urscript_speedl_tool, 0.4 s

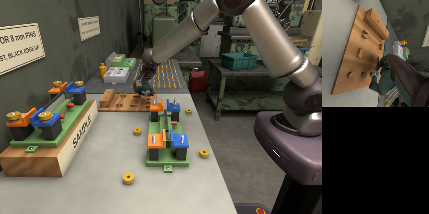R -62 369 875, 35 87 36, -86 14 50, 8, tips 18 29 107, 18 62 108, 7 43 69, -10 40 61, -21 40 56. Base. Camera 408, 0 44 90, 100 -1 0

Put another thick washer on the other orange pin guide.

speedl(in_tool([0.152, -0.131, -0.139, -0.19, 0.25, -1.25]), a=5)
rq_move(240)
set_thumb([0.000, 0.000, 0.000])
set_index([0.000, 0.000, 0.000])
set_middle([0.000, 0.000, 0.000])
set_ring([0.000, 0.000, 0.000])
set_little([0.000, 0.000, 0.000])
set_base([0.000, 0.000, 0.000])
